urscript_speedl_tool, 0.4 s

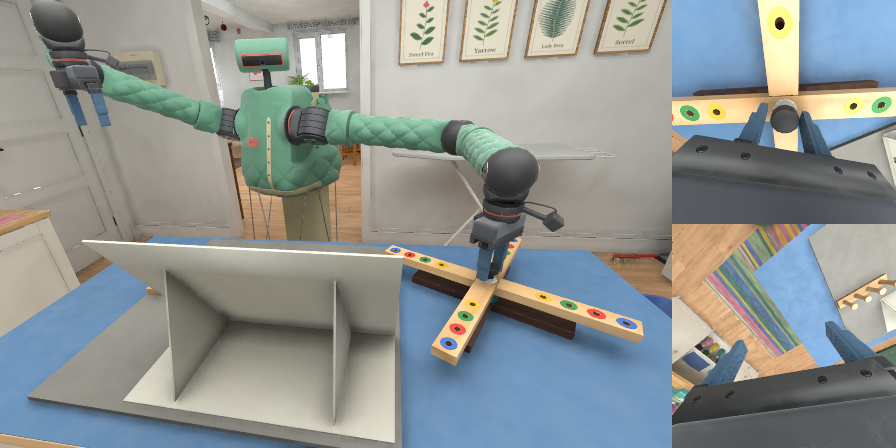R -618 53 805, 0 100 0, 87 0 -49, 110. L 306 363 538, -1 100 0, -82 -1 -57, 44. Base. Camera 449, -2 41 91, 100 4 0

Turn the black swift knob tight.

speedl(in_tool([0.000, 0.000, 0.000, 0.00, 0.00, 0.00]), a=5) # right
rq_move(0) # right
speedl(in_tool([-0.002, 0.000, -0.001, 0.00, 0.01, -2.01]), a=5) # left
rq_move(152) # left
set_base([0.000, 0.000, 0.000])
